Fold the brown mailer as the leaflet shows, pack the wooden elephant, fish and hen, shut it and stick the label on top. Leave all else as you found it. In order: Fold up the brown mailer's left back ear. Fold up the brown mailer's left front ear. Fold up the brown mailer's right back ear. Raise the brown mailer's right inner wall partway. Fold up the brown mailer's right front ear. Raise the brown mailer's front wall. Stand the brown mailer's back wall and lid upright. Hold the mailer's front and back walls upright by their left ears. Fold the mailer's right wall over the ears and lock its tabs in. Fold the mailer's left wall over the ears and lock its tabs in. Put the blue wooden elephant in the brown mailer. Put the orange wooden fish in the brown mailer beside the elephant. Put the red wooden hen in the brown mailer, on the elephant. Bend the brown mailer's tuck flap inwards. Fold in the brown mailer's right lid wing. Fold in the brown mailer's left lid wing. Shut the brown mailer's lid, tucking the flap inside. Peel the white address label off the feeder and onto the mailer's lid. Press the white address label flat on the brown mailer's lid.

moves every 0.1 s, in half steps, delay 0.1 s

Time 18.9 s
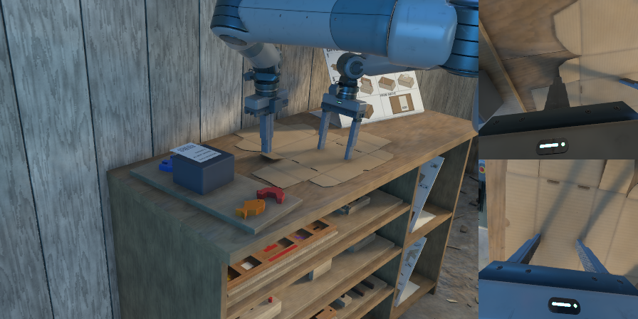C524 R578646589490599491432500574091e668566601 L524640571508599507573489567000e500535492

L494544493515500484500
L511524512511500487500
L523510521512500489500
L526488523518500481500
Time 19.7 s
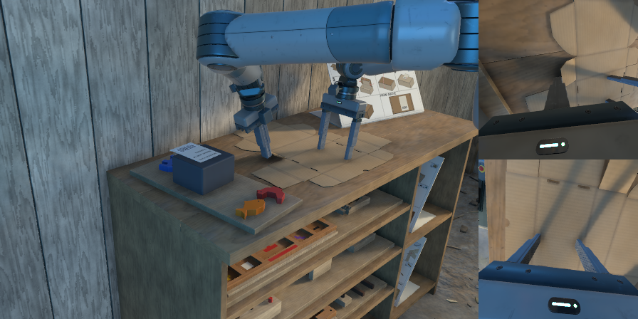C524 R578646589490599492432500574091e668565601 L526641573526594524569465563000e496543481

L555470551498500502500e525480558
L554482549493498506500
L554494547492498508500
L552510548492500508500
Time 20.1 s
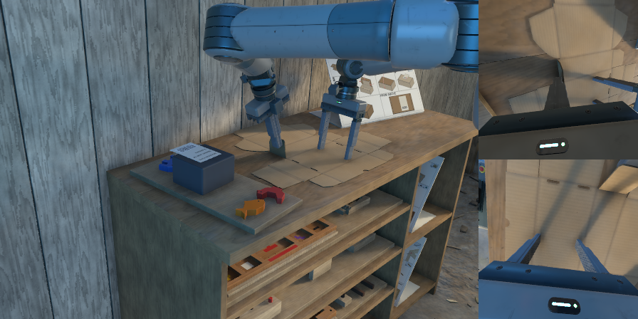C524 R578646589490599491432500574091e668565601 L536637582525594523569466564000e500540490

L550524546492500508500
L544538541494500508500
L538546532494500508500
L525538521
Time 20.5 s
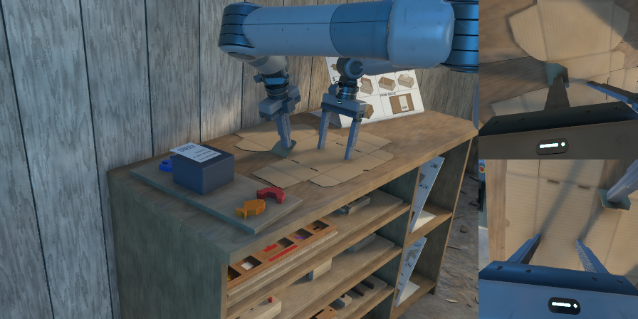C524 R578646589490599491432500574091e668565601 L542641588521596519570472565000e506541499

hold
hold
L502502502
hold
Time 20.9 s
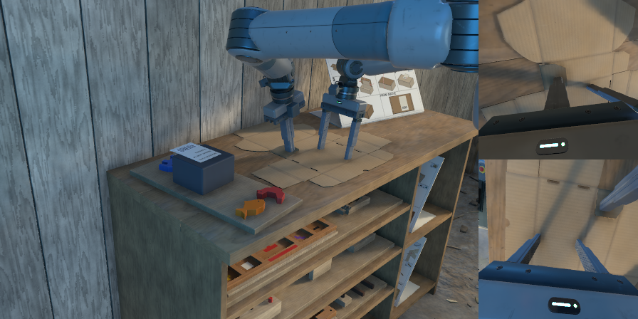C524 R578646589490599491432500574091e668565601 L544644590519597518571474566000e510544504

hold
hold
L503458503498500502500e502470510
L507418503e498440509
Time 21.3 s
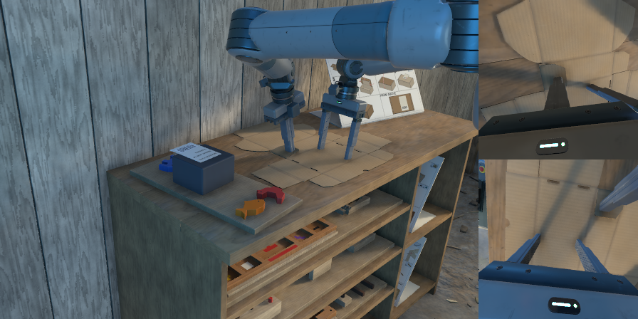C524 R578646589490599491432500574091e668565601 L544644590519597518571474566000e510544504

L512396481495500505500e489420496
L515408447492500508500
L519438412490500510500
L521468384489502513500
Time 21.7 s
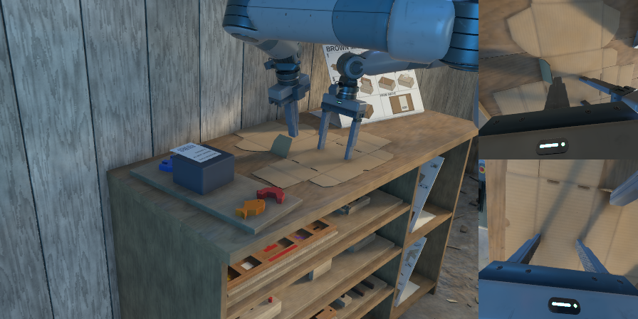C524 R578646589490599491432500574091e668565601 L546630586516598515572478566000e508533503

L521494368487500513500e472458459
L520512362487500513500e475470461
L519524360486500511500e477476462
L517528361486500511500
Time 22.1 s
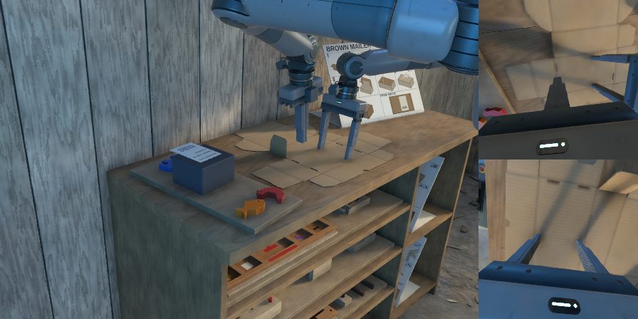C524 R578646589490599491432500574091e668565601 L550629563508599509573489567000e502524494

L519532360486500511500
L518538365486500511500
L516562390490500509500
L510584418491500506500e496552499
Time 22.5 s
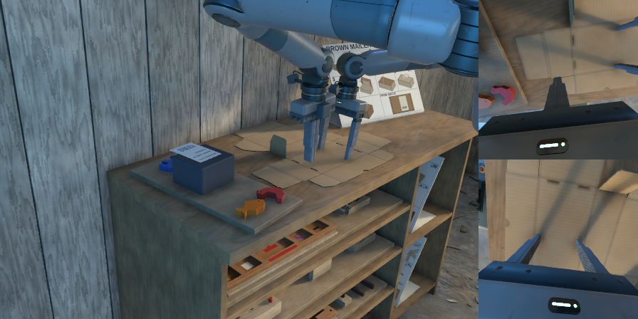C524 R578646589490599491432500574091e668566601 L552634544502600503573497568000e500523490

L505584452e504556507
L505566478e507542513
L515540503
L522518517
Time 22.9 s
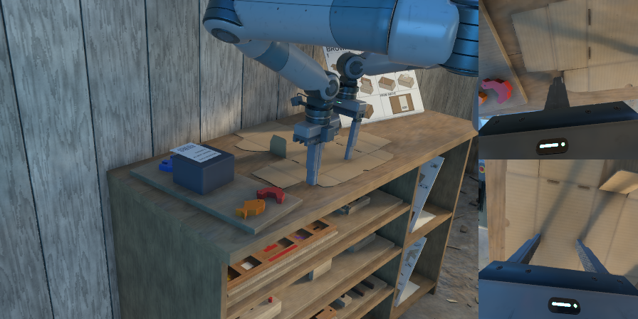C524 R578646589490599491432500574091e668566601 L553646536500600500573500568000e499531490

L523496519
L518482514
L518466516
L519454518
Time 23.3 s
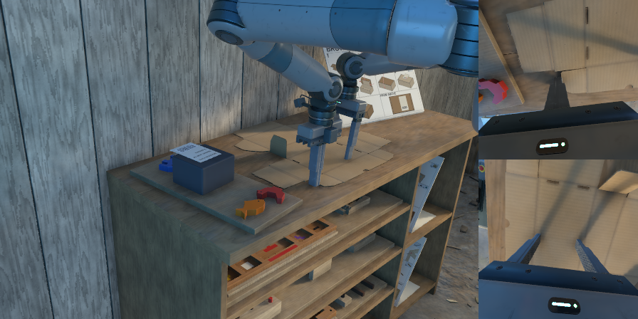C524 R578646589490599491432500574091e668566601 L555646537499600498573502568000e501532494

L526450525
L527452527505502497500
L509464512510502491500e486480476
L488484491515500486500e463492437
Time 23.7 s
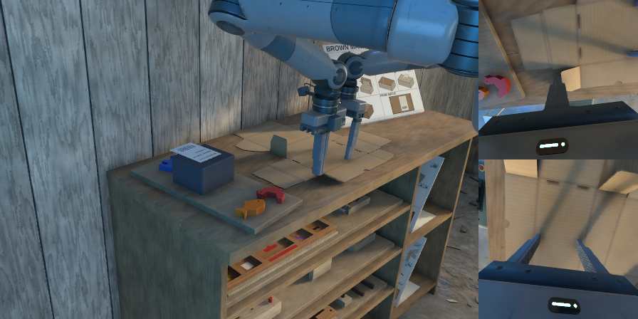C524 R578646589490599492432500573091e668566601 L558638539499600499574502568000e502528495

L472516478520500479500e445520402
L469540472523500476500
L481548480520500479500
L494542493515500484500
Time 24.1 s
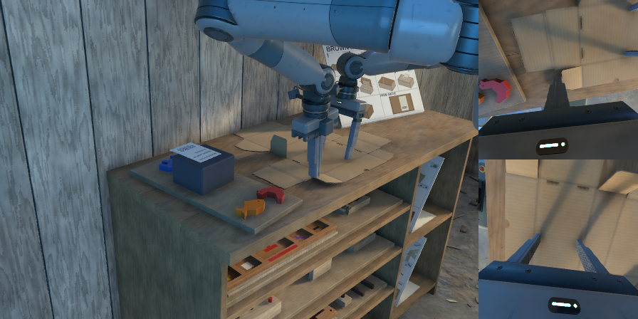C524 R578646589490599491432500573091e668565601 L554642536511599510573485567000e494531480

L513524511511500487500
L523506521511500487500
L526488523516500482500
L521472522523500476500
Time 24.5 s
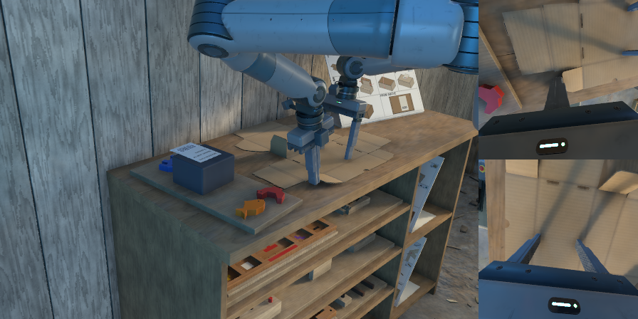C524 R578646589490599491432500573091e668565601 L556645538517597516572477566000e493535476

L529460526522500479500
L539458536e498490498
L550462546505500495500
L555470551498500502500
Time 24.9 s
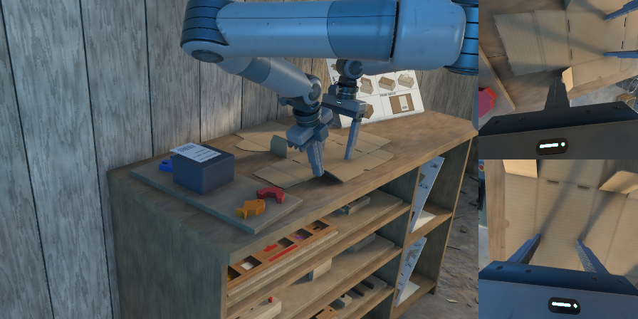C524 R578646589491599492432500573091e668565601 L559639541527593525569463563000e490536470

L554480549495500505500
L554494547494500508500
L554512547492500508500
L551526546492500508500
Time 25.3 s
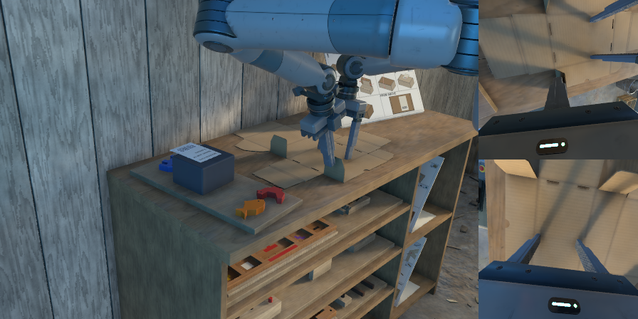C524 R578646589490599491432500574091e668566601 L568637549524594522570467564000e495534481

L544540541492500508500e550518585
L538546532494500508500e545524570
L525536521
hold
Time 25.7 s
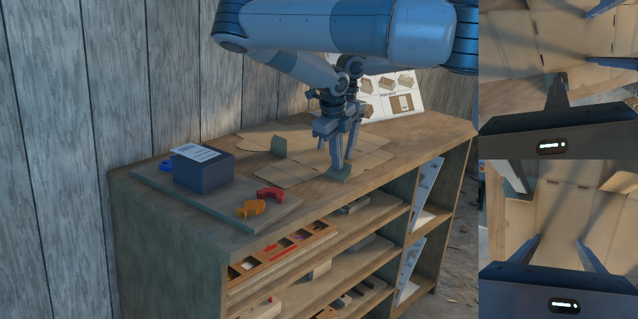C524 R578646589490599491432500574091e668565601 L575643555520596518571473565000e503537495

hold
hold
hold
L505460503498500500500
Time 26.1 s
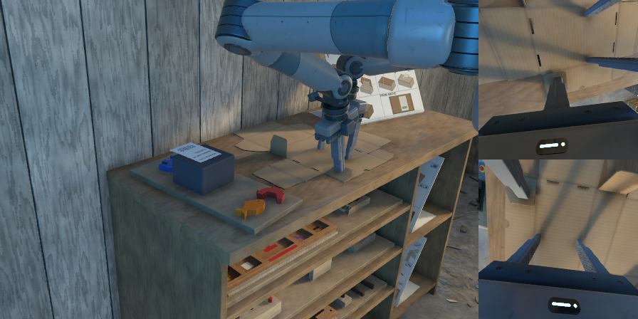C524 R578646589490599491432500574091e668566601 L576644556519597518571474565000e505538498

R502514498498500500497 L508420506498502502510
R506480507498504500500 L501400514501514506500
R511446522498512500479e507494505 L490410519502530508519e504424507
R525430556499538496500e524462517 L479436523505554511500e508438506
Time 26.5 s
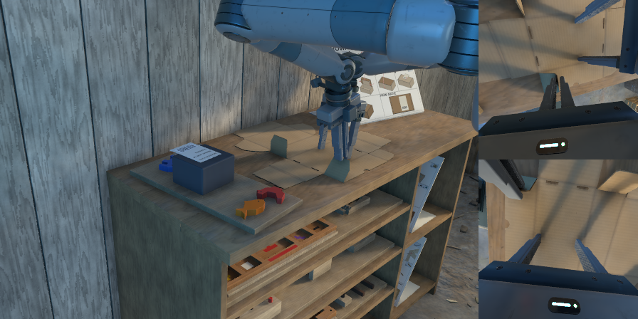C524 R578645590490599491433500574073e668565601 L576634558518597517574475563023e505532498

R536434586498566492479e529456520 L471460525507574515517e508454508
R546452611497588488500 L467482526510586516500e506474507
R548466622497598488481 L462492529512592518517e506486507
R548474629497600488500 L462498533512594518500e511494514
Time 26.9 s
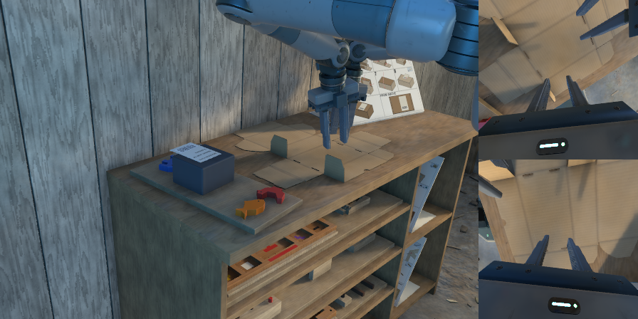C524 R583636603491599493463503593033e673560604 L571627562517598514594480528057e505523499

R545482623499602488488 L467504534512596518514e515500519
R537492607501602487500 L480514546510596518500
R526502586504602489490 L492524555510596518514
R518514570504602489500 L506536562508596519500
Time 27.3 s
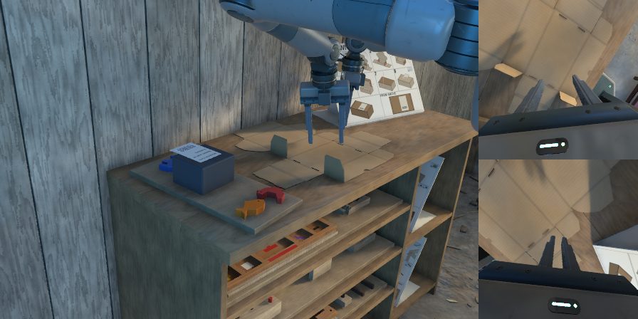C524 R590633623495600496519505598005e676557606 L566628569514598512596489475086e507522502

R512526561504598491495 L515546564508592517504
R510548551505582493500e475514489 L516566554505574513500e552552558
R507566537505560495500e463534484 L513580540504552509500
R505568523503536495500e467534483 L507576523503530505500
